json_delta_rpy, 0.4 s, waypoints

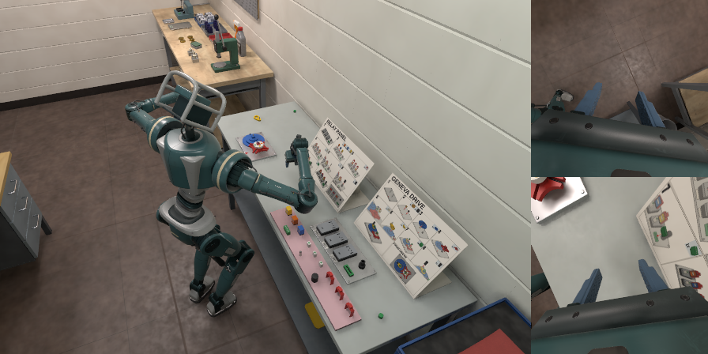R 466 -240 104, 29 31 -90, 74 -67 0, 66. L 363 560 102, -16 35 -92, 91 40 -1, 60. Base. Camera -728 -1018 1270, 58 47 -66, 63 -78 -1

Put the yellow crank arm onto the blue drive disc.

{"right": {"position": {"x": 0.3, "y": 0.3, "z": -0.3}, "rotation": {"roll": -0.1, "pitch": 0.1, "yaw": 0.0}}, "left": {"position": {"x": 0.4, "y": 0.2, "z": -0.4}}, "base": {"forward": 14.4, "left": 55.3, "turn_left": -10.6}}
